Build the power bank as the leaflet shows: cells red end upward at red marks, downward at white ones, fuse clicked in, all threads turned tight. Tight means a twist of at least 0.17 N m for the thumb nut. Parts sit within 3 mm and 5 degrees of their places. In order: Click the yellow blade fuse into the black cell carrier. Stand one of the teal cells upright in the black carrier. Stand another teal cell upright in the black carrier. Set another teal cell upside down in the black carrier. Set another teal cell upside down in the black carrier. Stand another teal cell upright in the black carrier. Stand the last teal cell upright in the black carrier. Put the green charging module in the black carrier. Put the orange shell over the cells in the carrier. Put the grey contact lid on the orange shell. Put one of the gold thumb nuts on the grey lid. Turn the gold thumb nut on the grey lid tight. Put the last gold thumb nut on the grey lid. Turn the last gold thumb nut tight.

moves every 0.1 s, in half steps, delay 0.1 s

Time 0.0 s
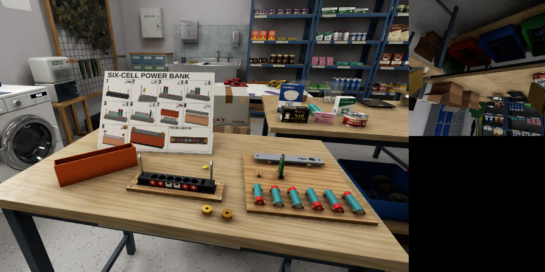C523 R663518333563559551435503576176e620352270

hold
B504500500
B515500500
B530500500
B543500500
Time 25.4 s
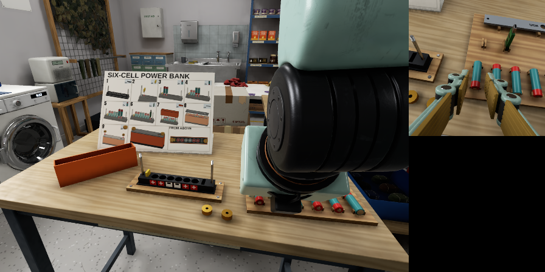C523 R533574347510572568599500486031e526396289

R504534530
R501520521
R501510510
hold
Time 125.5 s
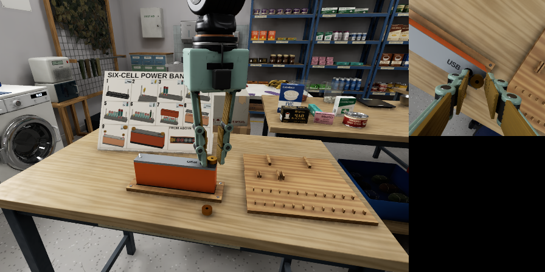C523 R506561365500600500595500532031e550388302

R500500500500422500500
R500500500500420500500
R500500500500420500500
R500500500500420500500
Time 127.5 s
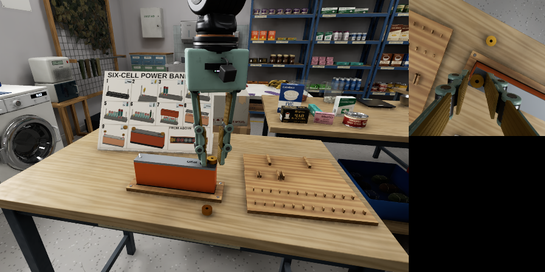C523 R506561365500600500402500483031e550388301

R500500500500500500500
hold
R500500500500500500484
hold
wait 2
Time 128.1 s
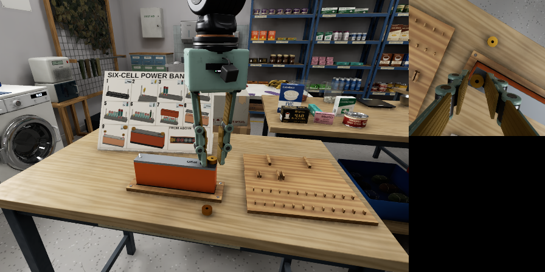C523 R506561365500600500402500481028e550388301

hold
hold
R500500500500510500500
R500500500500540500500
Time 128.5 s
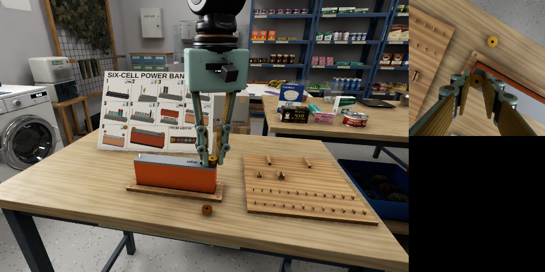C523 R506561365500600500401500484023e550388301

R500500500500568500500
R500500500500576500500
R500500500500576500500
R500500500500578500500
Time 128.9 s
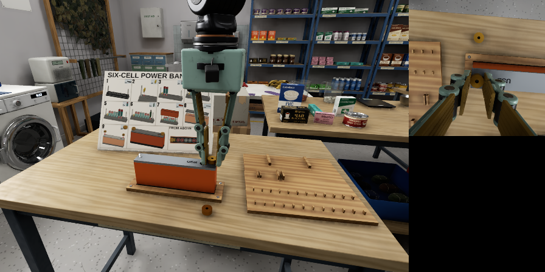C523 R506561365500600500408500539023e550388301

R500500500500578500500
R500500500500576500500
R500500500500576500500
R498500501500578500500
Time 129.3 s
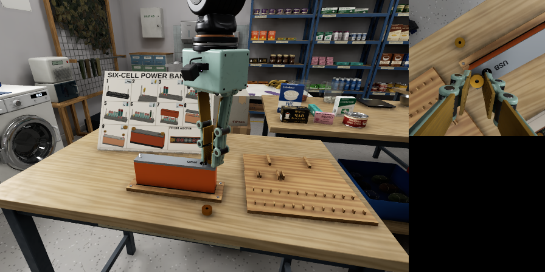C523 R506561365500600500446500584023e550388301

R498500501500580500500
R500500500500580500500
R500500500500580500500
R500500500500580500500
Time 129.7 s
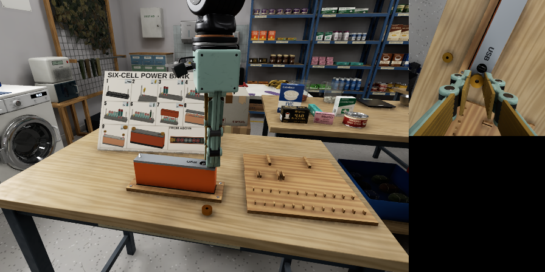C523 R506562365500600500497500600023e550388301

R500500500500580500500
R500500500500580500500
R500500500500580500500
R500500500500580500500
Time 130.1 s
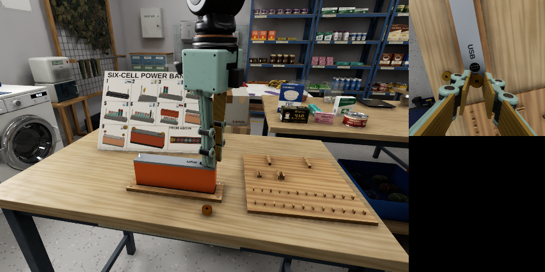C523 R506562365500600500556500583023e550388302

R501500502500580500500
R501500502500580500500
R500500500500580500500
R500500500500580500500
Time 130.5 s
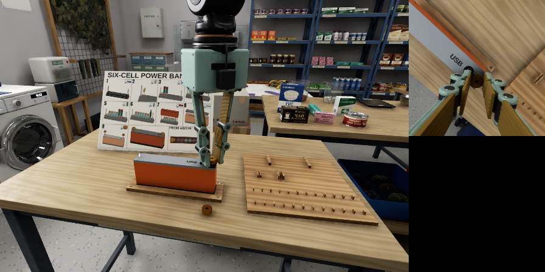C523 R506562365500600499594500535023e550388302

R500500500500580500500
R501500502500580500500
R501500502500580500500
R500500500500580500500
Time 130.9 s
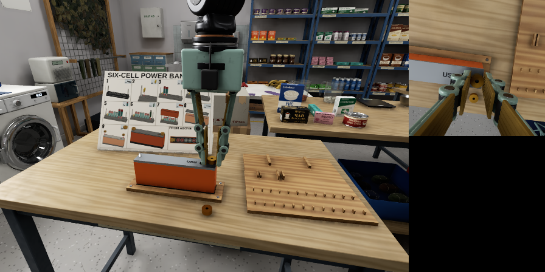C523 R506562365500600499594500466023e550388302

R500500500502580499500
R500500500502580499500
R501500502500580500500
R501500502500582500500
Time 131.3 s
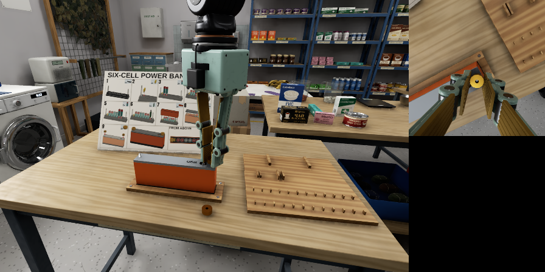C523 R506562365500600500557500418023e550388302

R503500501500582500500
R502500499500580500500
R500500500500578500500
R500500500500578500500
